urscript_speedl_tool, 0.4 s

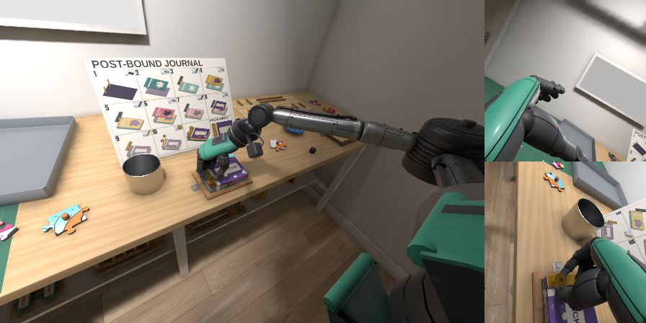R -29 386 372, 1 100 -1, -100 1 -2, 6, tips 12 32 124, 16 62 125, 6 45 69, -10 42 62, -21 40 56. L -470 154 -114, 17 14 98, 89 41 -21, 96, tips 15 12 123, 21 -106 124, 4 -106 125, -13 -107 122, -28 -104 102. Base. Head -37 29. Camera 440, 10 64 76, 99 -15 0

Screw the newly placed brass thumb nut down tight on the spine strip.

speedl(in_tool([0.000, 0.000, 0.000, 0.00, 0.00, 0.00]), a=5) # right
rq_move(217) # right
set_thumb([-0.016, -0.049, 0.013]) # right
set_index([-0.003, 0.047, 0.013]) # right
set_middle([0.000, 0.000, 0.000]) # right
set_ring([0.000, 0.000, 0.000]) # right
set_little([0.000, 0.000, 0.000]) # right
speedl(in_tool([0.000, 0.000, 0.000, 0.00, 0.00, 0.00]), a=5) # left
rq_move(0) # left
set_thumb([0.000, 0.000, 0.000]) # left
set_index([0.000, 0.000, 0.000]) # left
set_middle([0.000, 0.000, 0.000]) # left
set_ring([0.000, 0.000, 0.000]) # left
set_little([0.000, 0.000, 0.000]) # left
set_base([0.000, 0.000, 0.000])
set_head([0.00, 0.00])
